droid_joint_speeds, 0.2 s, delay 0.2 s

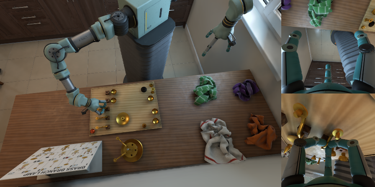R joints 82 104 -131 89 -58 47 -26, 202 -577 40, 25 36 -90, -82 57 0, 5, tips 0 -14 133, 6 5 132, -8 5 132. L joints 110 29 -89 99 -113 121 -60, 471 112 397, 0 0 -100, 0 -100 0, 142, tips 0 82 147, 71 -41 147, -71 -41 147. Torso joints 467. Base. Camera 623 -553 1010, -31 25 -92, 66 75 -2

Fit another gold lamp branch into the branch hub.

[-0.16, 0.13, 0.36, 0.14, -0.22, 0.18, 0.15, 1.00, 0.000, 0.000, 0.000, 0.005, -0.006, 0.000, 0.003, -0.009, -0.003, 0.00, 0.00, 0.00, 0.00, 0.00, 0.00, 0.00, 0.00, 0.000, 0.000, 0.000, 0.000, 0.000, 0.000, 0.000, 0.000, 0.000, 0.000, 0.000, 0.000, 0.00]
